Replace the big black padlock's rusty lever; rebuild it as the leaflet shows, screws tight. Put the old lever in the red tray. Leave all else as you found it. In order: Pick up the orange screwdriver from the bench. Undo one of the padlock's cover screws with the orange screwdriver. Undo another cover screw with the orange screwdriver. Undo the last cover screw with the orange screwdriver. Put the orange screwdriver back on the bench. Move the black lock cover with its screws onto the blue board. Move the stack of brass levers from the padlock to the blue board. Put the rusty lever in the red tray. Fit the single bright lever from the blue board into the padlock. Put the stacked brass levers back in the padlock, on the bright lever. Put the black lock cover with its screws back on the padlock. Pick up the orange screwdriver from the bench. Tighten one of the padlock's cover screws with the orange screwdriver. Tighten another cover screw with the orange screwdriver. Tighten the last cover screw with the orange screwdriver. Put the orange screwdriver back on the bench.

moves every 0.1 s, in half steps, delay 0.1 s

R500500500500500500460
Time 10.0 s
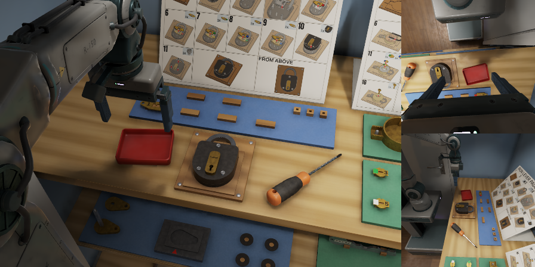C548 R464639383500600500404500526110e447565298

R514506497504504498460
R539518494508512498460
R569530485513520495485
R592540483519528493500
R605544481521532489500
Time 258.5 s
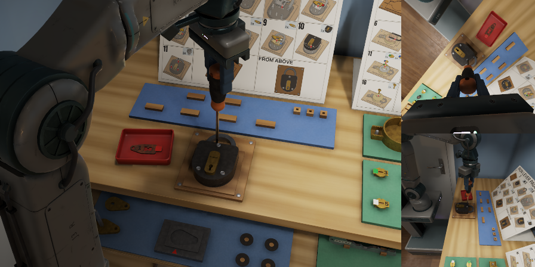C548 R503629396500600500429500570031e456566321

R493500504500372500500
R490500503500372500500
R488500499500374500500
R489498496500374500500
R490498494500374500500
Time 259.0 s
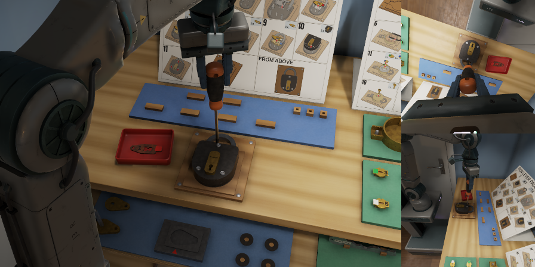C548 R500629396500600500406500467031e456566319

R492500493500374500500
R494500492500374500500
R497500490500374500500
R499500489500374500500
R500500491500382500500
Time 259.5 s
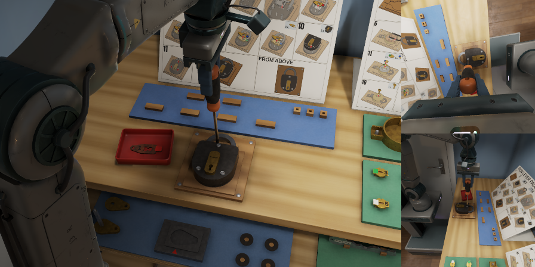C548 R499629394500600500488500401031e455566317

R499506494500422500500
R501514497500468500500
R502512499
R500508500
hold
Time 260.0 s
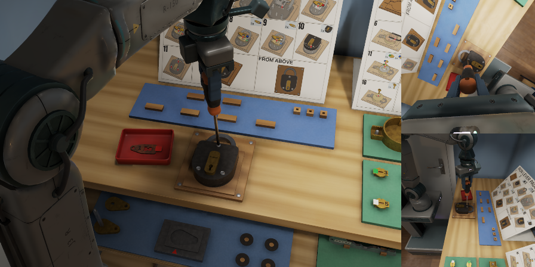C548 R499631393500600500533500406031e455566316

hold
hold
R500506504501548502500
R500506509501598502500
R501506511498626501500
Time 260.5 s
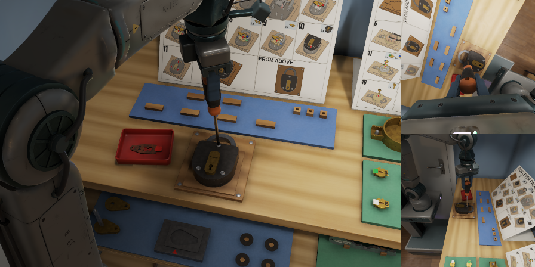C548 R499631394500600501502501400031e455566317

R501506511498628501500
R505506509501628502500
R506506508501628502500
R508506507499628503500
R507506505499628503500
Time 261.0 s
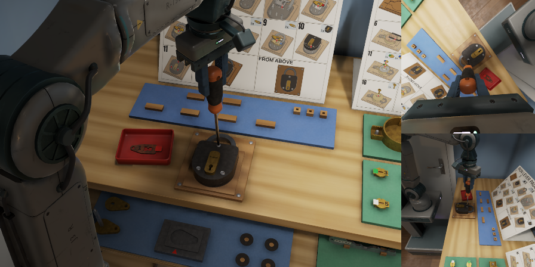C548 R500631396500600500411501453031e456566319

R508506503501628502500
R507506501501628502500
R508506498501630502500
R507506496501630502500
R506506495501628502500
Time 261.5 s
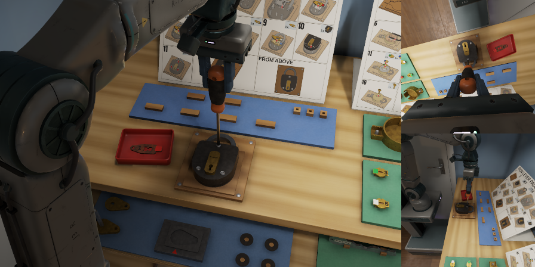C548 R503631396501600500419501559031e456566320

R504506494501628502500
R503506492501628502500
R500506491501628502500
R498506492501628502500
R496506493501628502500
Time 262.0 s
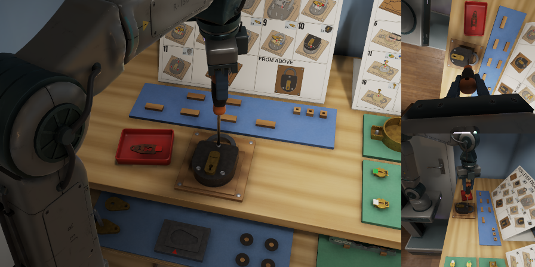C548 R504631393501600500517500599031e456566319

R494506492501628502500
R493506495503628501500
R491506496503630501500
R490504498501622502500
R494494501501580502500
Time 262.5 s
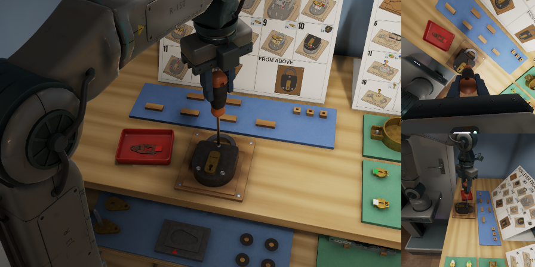C548 R502631391500600500595500530031e455566317

R498486501500524500500
R503486501502458499500
R508494503502406499500
R510500506500380500500
R506502508498374501500
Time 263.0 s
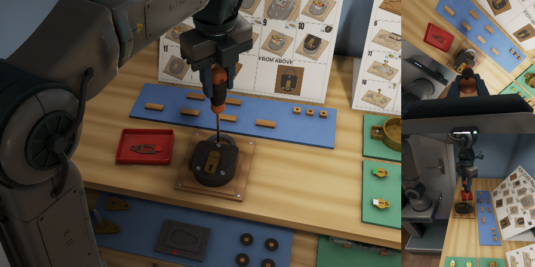C548 R503629392500600501576500565031e455566318

R505500509500374500500
R505500509500374500500
R503500510500374500500
R498500510500374500500
R496500509500374500500
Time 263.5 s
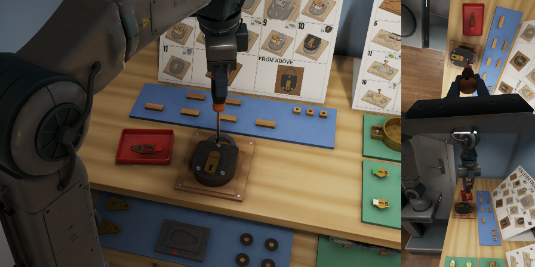C548 R503629395500600500476500597031e456566320

R496498509500374500500
R493500508500372500500
R492500506500374500500
R490498503500374500500
R489498501500374500500
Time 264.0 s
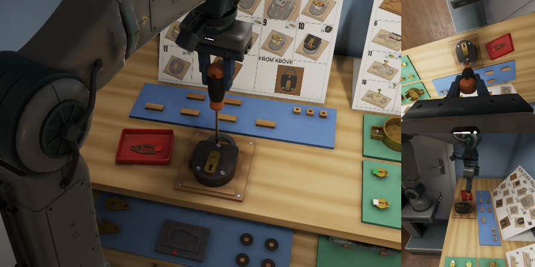C548 R502629396500600500402500522031e456566320

R490500498500374500500
R489500496500374500500
R491500496500374500500
R492500493500372500500
R495500491500372500500
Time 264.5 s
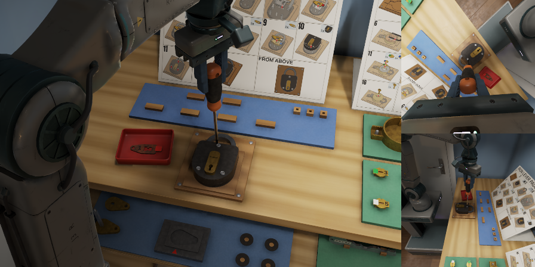C548 R499629395500600500437500422031e455566319

R497498490500374500500
R497498490500374500500
R499500489500382500500
R501508493500422500500
R501514497
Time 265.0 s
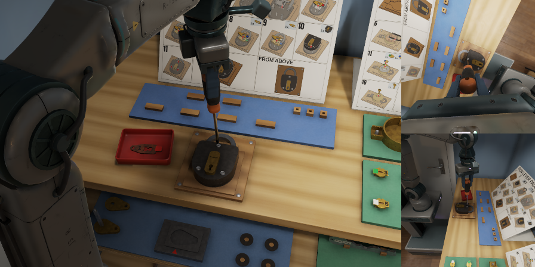C548 R499630393500600500531500405031e455566316

R500512500
R500508500500500500500
hold
hold
R500506504498550501500
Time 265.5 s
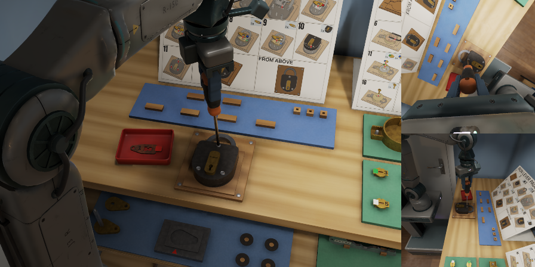C548 R499631393500600501533500406031e455566316

R500506509498600501500
R501506511498626501500
R503506510500628500500
R505506509500628500500
R506506508501628502500
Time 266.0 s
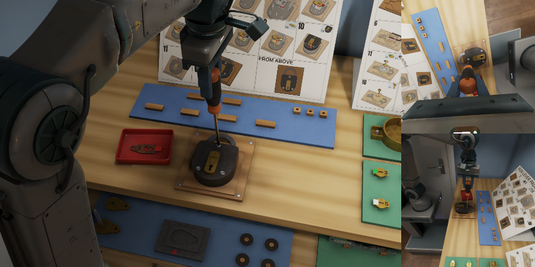C548 R499631395501600500440501420031e455566318

R507504505499628503500
R507504505501628502500
R508506503499628503500
R507506501501630502500
R508506498501630502500
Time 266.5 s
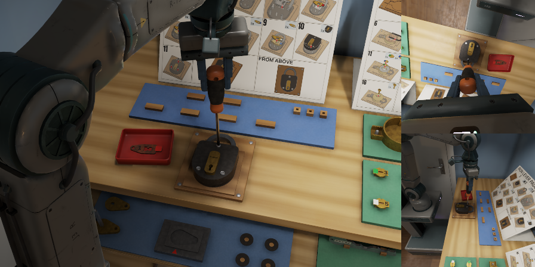C548 R502631396501600500402501518031e456566320

R507506496501628502500
R506506495501628502500
R505506493501628502500
R503506492501628502500
R501506493501630502500
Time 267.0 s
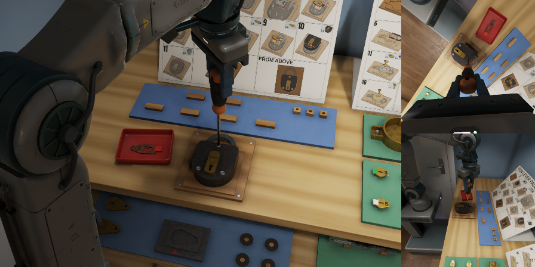C548 R504631394501600500472500596031e456566320

R498506492501630502500
R495506491501628502500
R494506492503628501500
R493506495501628502500
R491506496501628502500
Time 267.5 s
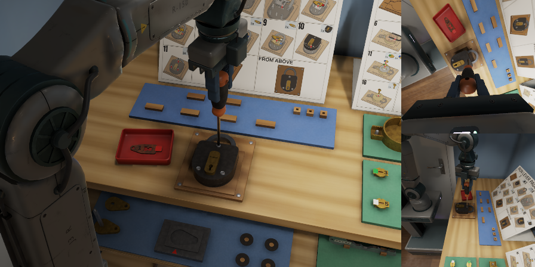C548 R503631392500600500574500567031e455566318

R490504498501620502500
R493494499502580499500
R496486502500526500500
R504486503501458502500
R508496503501406502500
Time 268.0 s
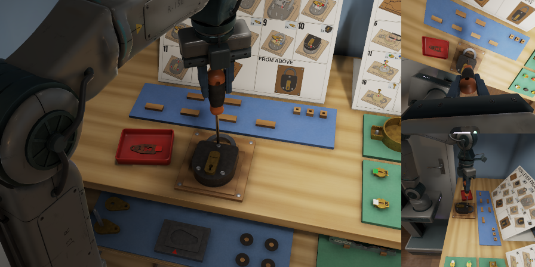C548 R502629392500600500596500529031e455566317

R509502504500380500500
R508500507500376500500
R506498508502374499500
R505500509500374500500
R501500511500374500500
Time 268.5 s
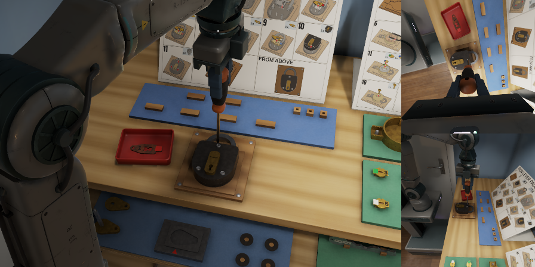C548 R504630393500600500520500598031e456566319

R499500512500374500500
R498500510500374500500
R493498508500374500500
R492498506500374500500
R491500505500372500500
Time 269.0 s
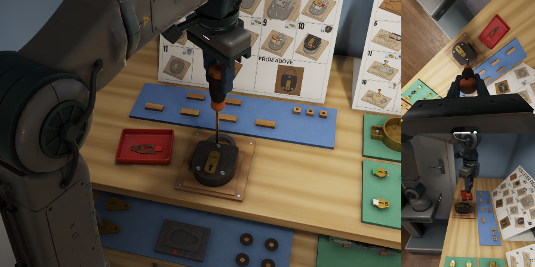C548 R503629396500600500421500562031e456566320

R491500505500372500500
R490500503500374500500
R490498498500374500500
R491498496500374500500
R490500494500374500500
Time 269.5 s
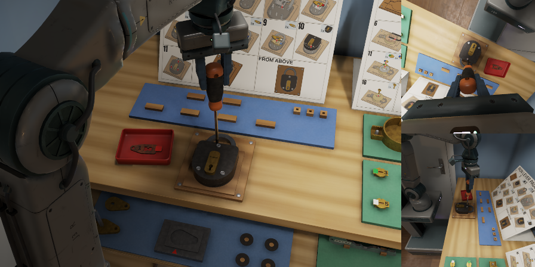C548 R500629396500600500410500456031e456566319

R492502493500374500500
R494500492500374500500
R495498491500374500500
R497498490500374500500
R501500488500382500500
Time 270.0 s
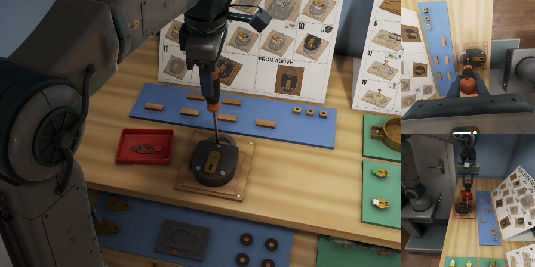C548 R499629394500600500499500400031e455566317

R501508493500422500500
R501514497500468500500
R500512500500494500500
R500508500
hold
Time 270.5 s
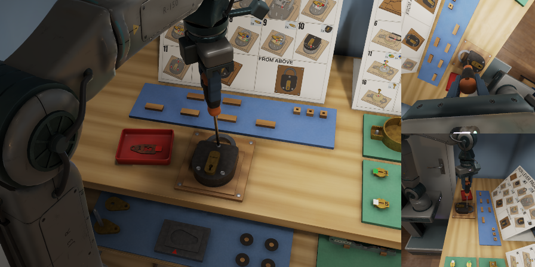C548 R499631393500600501533501406031e455566316

hold
R500506504498550501500
R500506509498600501500
R501506511498626501500
R503504510500628500500
R505504509500628500500
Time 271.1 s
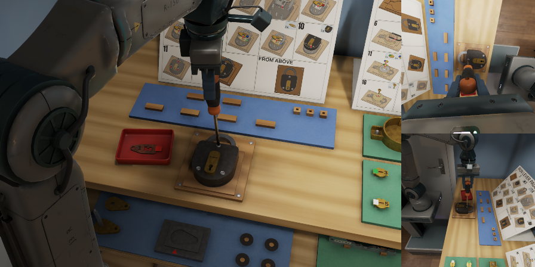C548 R499631395500600500469500405031e455566318

R506504508501628502500
R507504505499628503500
R507504505501628502500
R508504503499628503500
R509506500499628503500
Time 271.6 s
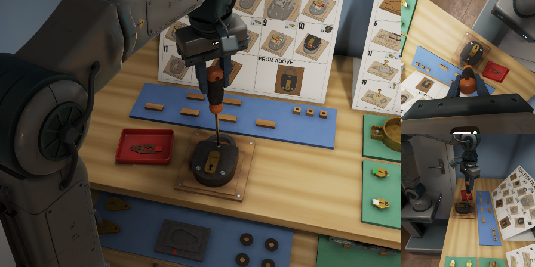C548 R501631396501600500401501485031e456566320

R508506498501630502500
R506506495501630502500
R504506496501628502500
R504506494501628502500
R503506492501628502500
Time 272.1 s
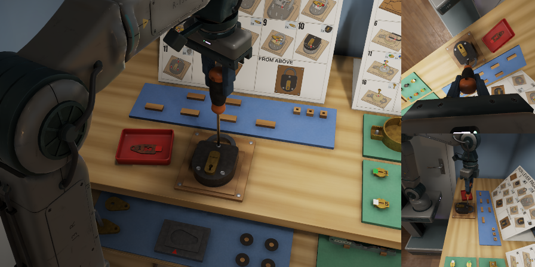C548 R503631395501600500443501582031e456566320

R500506491501628502500
R498506492502630504500
R496506493501630502500
R494506492501628502500
R492506493503628501500
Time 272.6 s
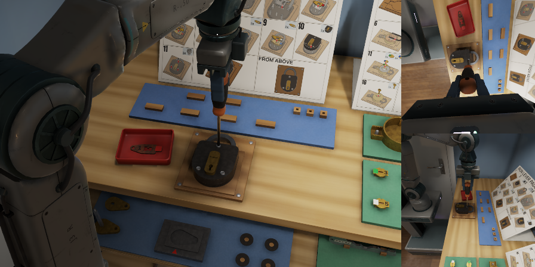C548 R503631393501600499548500588031e455566318

R491506496503628501500
R490506498501618502500
R496506500501562502500
R498504501501504502500
R501494502501482502500
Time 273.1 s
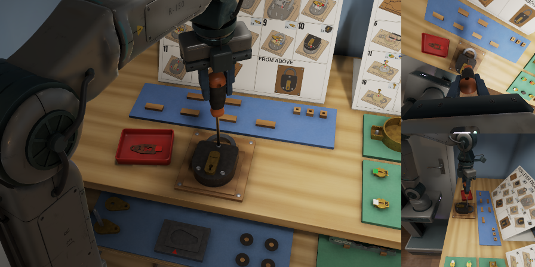C548 R502631391500600500597500525031e454566317

R501486502501482502500
R502486504501450502500
R506494504502408499500
R508502507500384500500
R508502507500380500500
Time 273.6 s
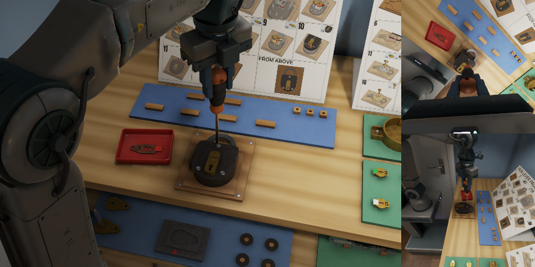C548 R503630392500600501574500568031e455566318

R505500509500378500500
R503498510500378500500
R501498511500378500500
R498500510500378500500
R496500509500376500500
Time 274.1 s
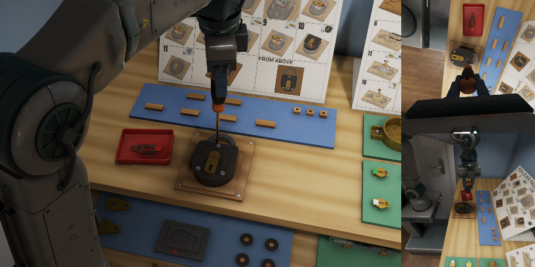C548 R504630395500600500476500597031e456566320

R493500508500378500500
R494500505500378500500
R491500505500378500500
R490498503500378500500
R489498501500378500500
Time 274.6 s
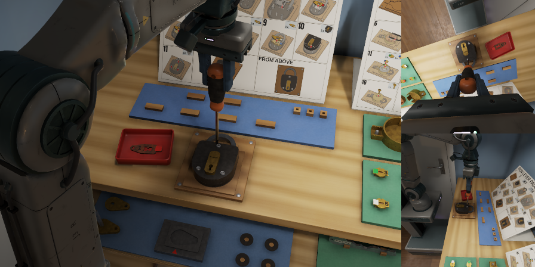C548 R502630396500600500403500525031e456566320

R490500498500378500500
R491500496500378500500
R491500496500378500500
R493498495500378500500
R494498492500376500500
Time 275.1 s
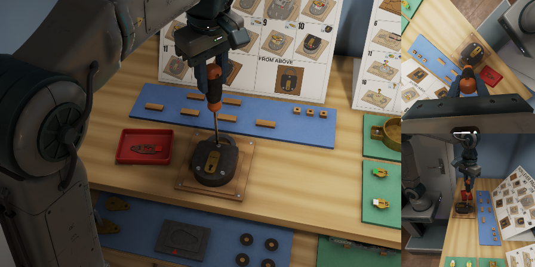C548 R499630396500600500431500427031e455566318

R497500490500376500500
R499500489500378500500
R501502488500386500500
R499506494500426500500
R499512498500470500500
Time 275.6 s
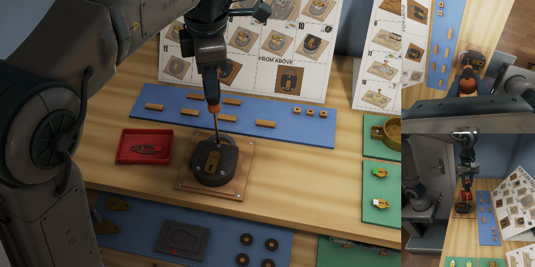C548 R499630393500600500527500404031e455566316

R500512500
R500508500
hold
hold
R500504504499544503500
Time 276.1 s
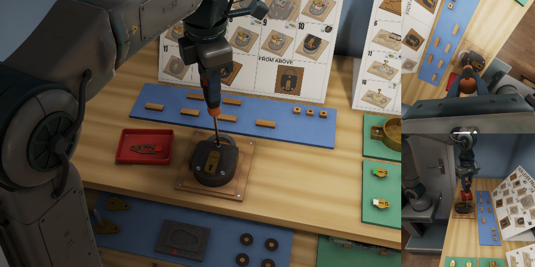C548 R499631393501600501533500406031e455566316

R499504507501586502500
R500504509500610500500
R500504509500612500500
R505504509499614503500
R506504508499614503500
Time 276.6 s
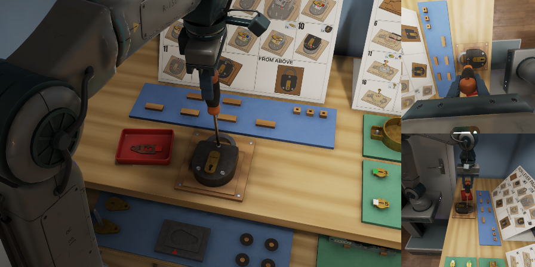C548 R499631395501600501458501409031e455566318

R505504506499614503500
R504504504501614502500
R506504504501614502500
R508504503499614503500
R507504501499614503500
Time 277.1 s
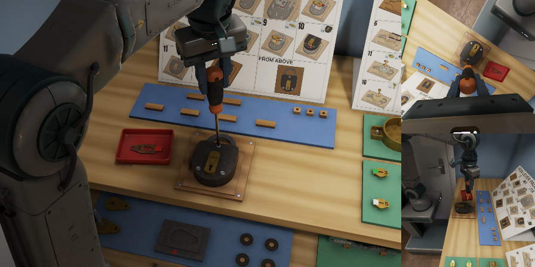C548 R501631396501600501401501484031e456566320

R506504499501606502500
R504504498501570502500
hold
R498506501499508503500
hold
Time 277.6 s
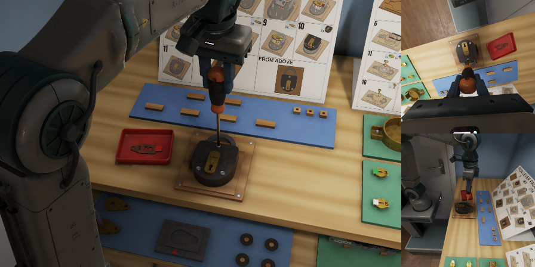C548 R502631396501600500410501543031e456566320

hold
R500504500501538502500
R503506496501578502500
R504506496502600504500
R504506494502602504500
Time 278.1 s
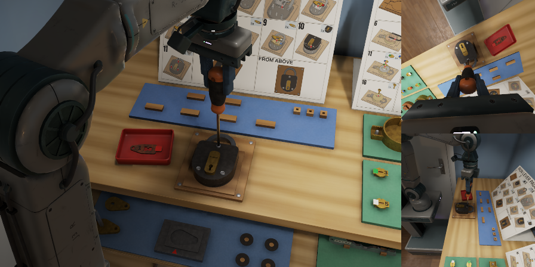C548 R503631395501600500429501570031e456566320

R502506495502602504500
R500506496501596502500
R499506498501564502500
R500506500501530502500
R498506501
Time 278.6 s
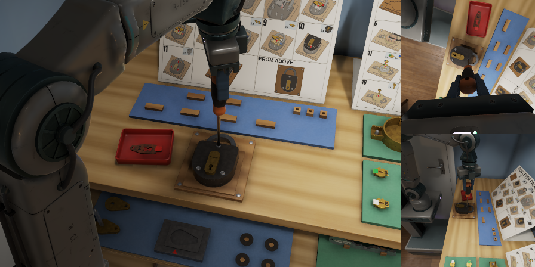C548 R504631394501600500490501600031e456566320

hold
R498506501501500502500
R499506503502484504500
R498506505502468504500
R498506505501472502500
